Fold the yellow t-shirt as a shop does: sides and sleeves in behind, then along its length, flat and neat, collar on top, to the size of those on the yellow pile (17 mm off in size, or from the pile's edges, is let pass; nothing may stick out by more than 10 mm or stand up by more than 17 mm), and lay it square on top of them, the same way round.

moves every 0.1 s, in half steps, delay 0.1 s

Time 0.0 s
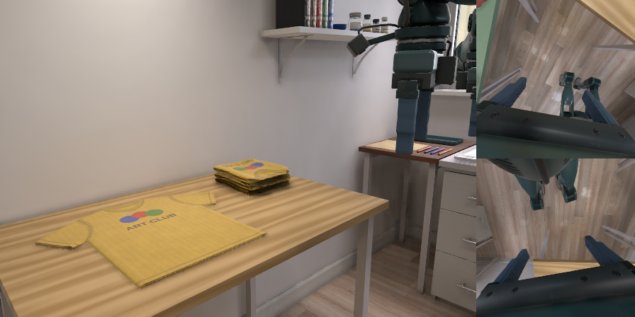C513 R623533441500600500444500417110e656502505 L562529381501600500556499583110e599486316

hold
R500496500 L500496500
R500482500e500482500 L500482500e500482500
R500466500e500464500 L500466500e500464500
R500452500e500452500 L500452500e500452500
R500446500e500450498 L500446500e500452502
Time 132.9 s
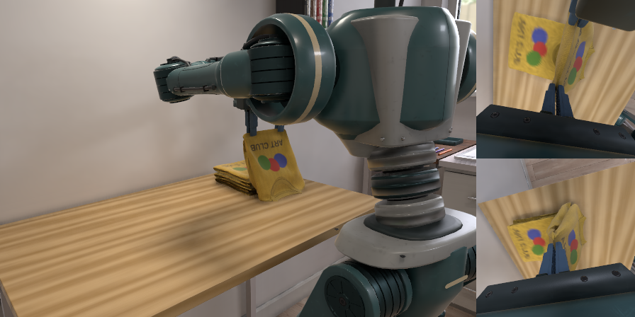C513 R530550550488599501566508426003e609484538 L508551531501599512566508425005e464506464

R475524527505500505500 L475522527505500505500
R475524527507500505500 L475524527505500505500
R475524527505502505500 L476524527505500505500
R475524529505500505500 L477522529507500505500
R475522529505500505500 L475522529
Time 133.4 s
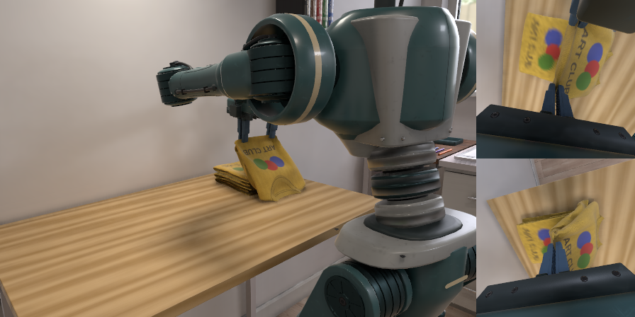C513 R523556557484599505565514426003e604489538 L501558538497599516566515426005e465508464

R475524529507500505500 L475524529505500503500
R477524529507500505500 L475524527505500505500
R476524527507500505500 L475522529507500507500
R475522527505500505500 L475522529507502505500e505502503
R475524527505500505500 L475522529505500505500
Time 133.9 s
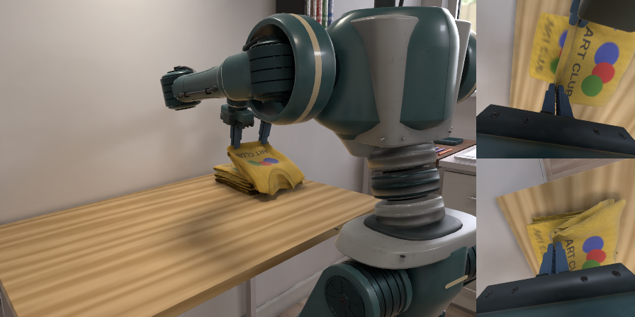C513 R517562564480597510565521427003e598494537 L495564545493597521565521427005e467510466

R475524529505500505500 L475522529505500505500
R475524529507500505500 L476522527507500505500
R476522527507500505500 L478522524
R478520522 L480520524505500503500
R483516519503500504500 L484518521505500503500
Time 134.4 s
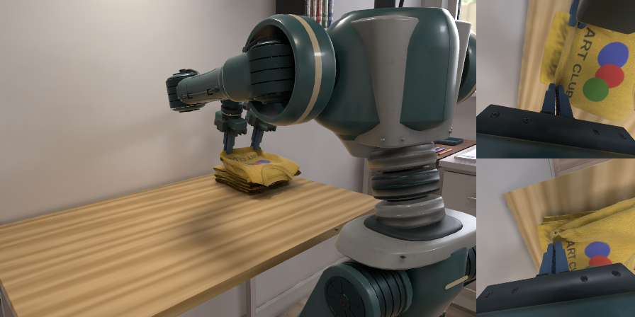C513 R511568572476596514564526428003e591500536 L489570552490596525564526428005e470512468

R487514517503502504500 L484514515505500503500
R488508512505500503500 L488510512503500504500
R491506508 L494506509
R497504505 L497502505
L498500500
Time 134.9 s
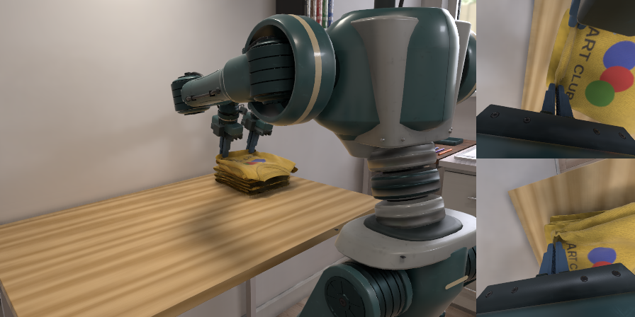C513 R508571575475595516564529429003e588502535 L486573556487595527563529428005e472513469

hold
hold
R502494498 L502496498
R504490497500502502500 L504490497
R505482495 L505482495
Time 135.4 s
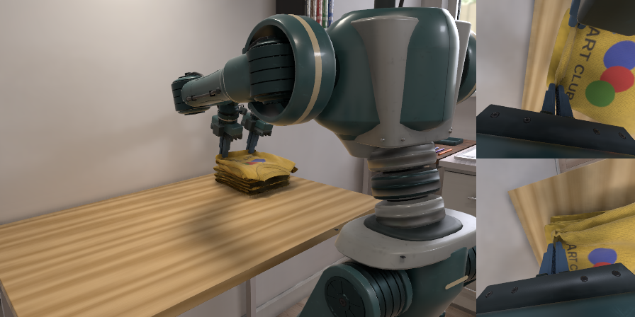C513 R508570575474595516564529429003e589501535 L486572555487595527563529428005e471513469

R507478493 L507478493
R506470491498500498500 L508472490
R508468490 L508466488500500498500
R508462490e511468502 L508462488
R508460488e513468502 L506460489e491476498
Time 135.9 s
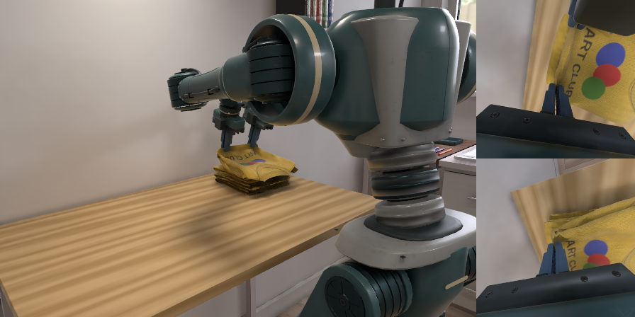C513 R510564573474595515563529428003e592496536 L488565553488595527564529428005e469510467

R506458489 L506458489498502500500
R504458491498502498500 L504458491
R504458491498504498500 L501460494498504498500
R504460491500506498500 L499460494500506498500
R503458493500508498500 L497458496500506498500
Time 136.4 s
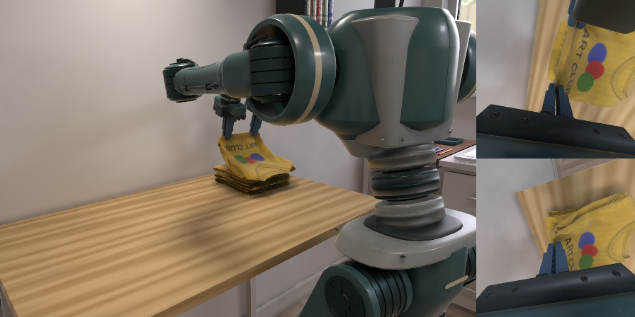C513 R511553570475596515562527426003e595489536 L489554551489596526562527427005e467504466

R501458494500508498500 L498458498498508500500
R499458494498506500500 L496458499498508500500
R499460494498506500500 L494458501500508500500
R497458494500508498500 L492458499500506498500
R495458495500508498500 L492458499498506498500
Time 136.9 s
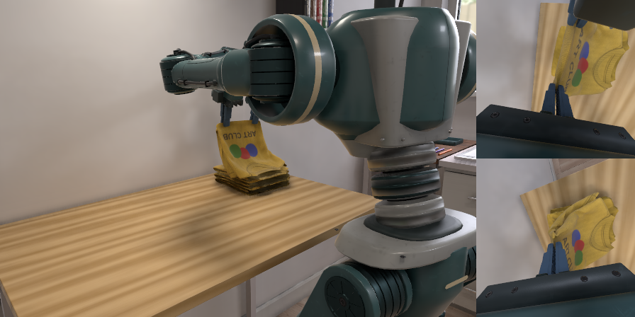C513 R511542568477596515557526422003e594483535 L488543551492596527557527423005e466499466

R495458495500508500500 L490458500498506500500
R495460495498506500500 L490458500498508500500
R491458496498506498500 L490458500500508500500
R489458496500508498500 L487458498500508500500
R489460496500508500500 L486460501500506500500e502472498
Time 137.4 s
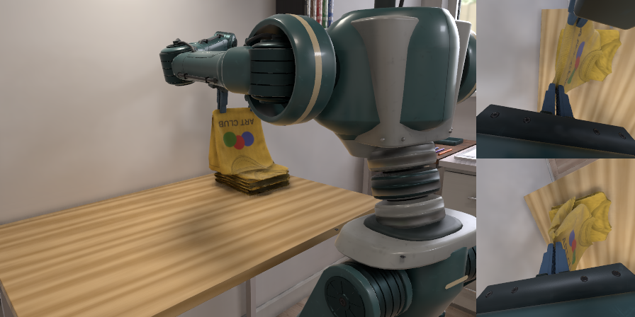C513 R509531567479596516553525419003e591478533 L485532551494596526553525419005e467494466

R489462496500506500500 L486462501498506498500
R491468498500506500500 L488468502498506500500
R492474499 L488474502
R492480499500504500500 L490480502500504500500
R494486501 L494486501
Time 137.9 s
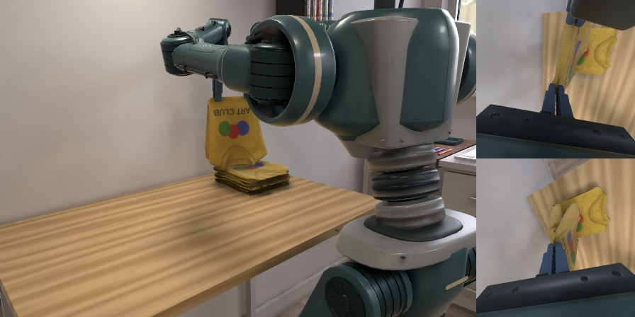C513 R507522566480596517549525416003e588476530 L482524551495597526549525416005e468489466

R498492500 L496492501
hold
hold
hold
hold
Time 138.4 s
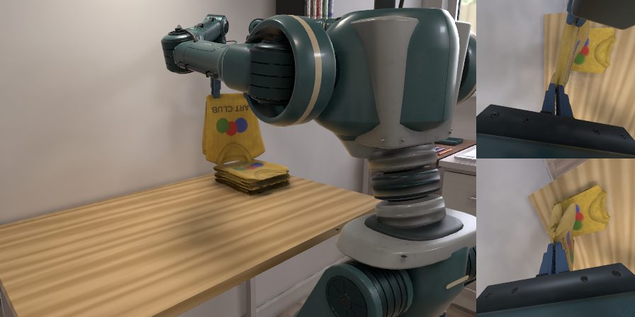C513 R506521566480596517548525416003e587475530 L481522551496597526548524416005e468489466

B500503505
B499510516
B497519530
R495500497500500498500 B495526541
B495529547
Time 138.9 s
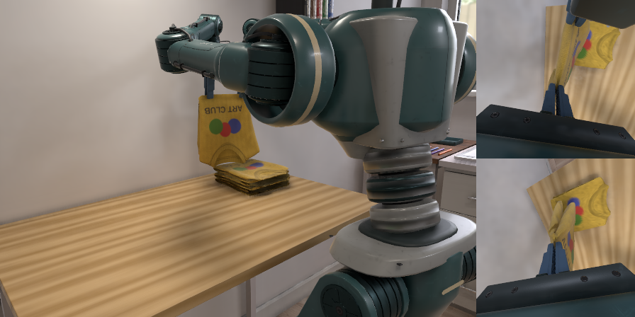C513 R494521559479596515553525419003e574475527 L470523543494597525553524419005e460489454

L500500498 B495529547
B496526541
B496520531
B498511518
hold
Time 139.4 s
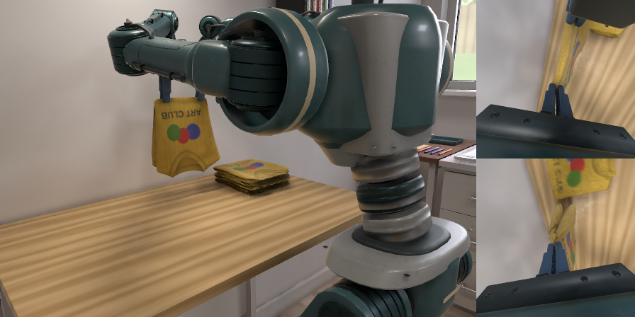C513 R465521537478597512564524427003e551475518 L443523518491597524564525427005e448489431

R503500504
hold
hold
hold
hold
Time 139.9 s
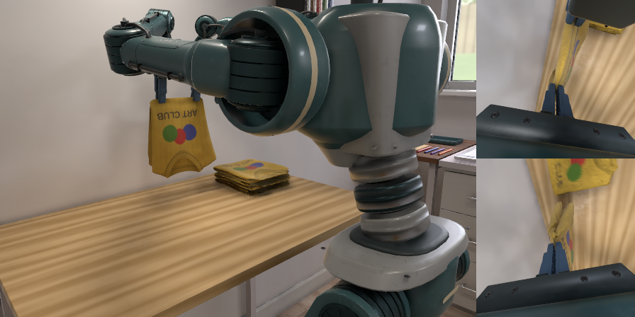C513 R465521537477597512564524427003e551475518 L443523518490597524564524427005e448489432

hold
hold
hold
hold
hold
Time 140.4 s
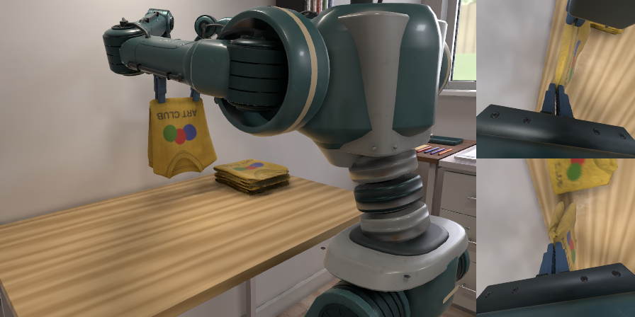C513 R465521537477597512564524427003e551475518 L443523517490597524564524427005e448489432

hold
hold
hold
hold
hold
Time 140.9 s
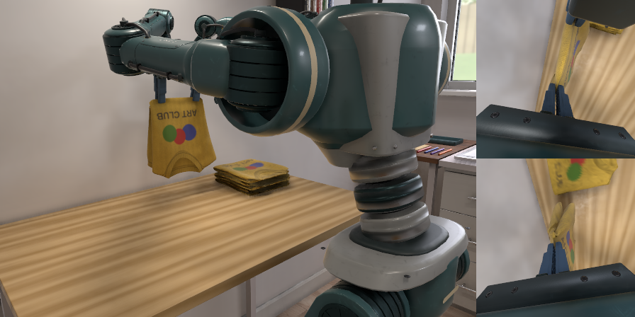C513 R465521537477597512564524427003e551475518 L443523517490597524564524427005e448489432

hold
hold
hold
hold
hold
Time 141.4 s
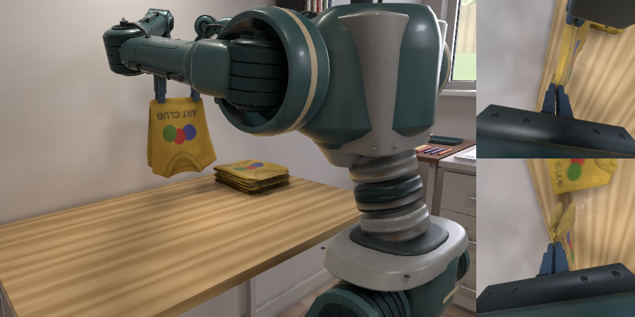C513 R465521537477597512564524427003e551475518 L443523517490597524564524427005e448489432

hold
hold
hold
hold
hold
